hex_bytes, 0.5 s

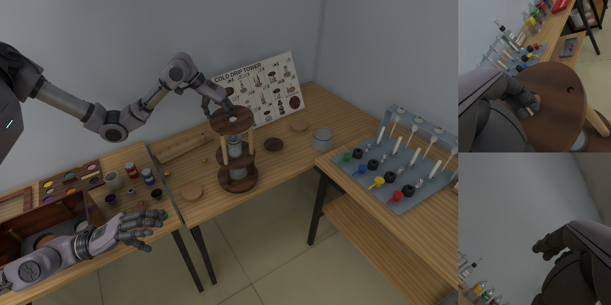R -246 586 348, 87 49 4, 47 -84 27, 96, tips 15 -12 123, 26 105 124, 5 106 125, -16 106 122, -40 102 103. L -97 587 816, 2 100 2, -97 2 24, 56, tips 15 -11 125, 24 -82 125, 5 -82 125, -12 -43 55, -28 -40 51. Base. Camera 925, -7 69 72, 100 10 0

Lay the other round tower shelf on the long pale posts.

8008008008008008000008008008008008008008008008008008008008008008008058068F680080080093A7E887383F80C7B28188007C581C800800800800800800800800800
